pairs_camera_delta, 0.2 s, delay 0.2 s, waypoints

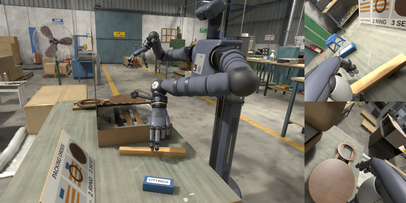R -95 -240 1307, -3 95 30, -98 3 -18, 96, tips 15 -12 123, 21 106 124, 4 106 125, -13 107 122, -28 104 102. L 9 162 742, -2 95 30, 1 -30 95, 48, tips 15 -15 124, 23 -78 126, 6 -79 125, -10 -40 66, -21 -39 59. Base. Camera 428, 3 -95 -30

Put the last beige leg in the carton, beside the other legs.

R: position x=+0 y=+0 z=-1 | L: position x=+0 y=+19 z=+7 rotation rx=+0.1 ry=+0.5 rz=+0.2 grip=+1 thumb thumb_x=+0 thumb_y=+0 thumb_z=+0 index index_x=+0 index_y=+0 index_z=+0 middle middle_x=+0 middle_y=+0 middle_z=+0 ring ring_x=+0 ring_y=+0 ring_z=+0 little little_x=+0 little_y=+0 little_z=+0 | base forward=+0 left=+0 turn_left=+0.0
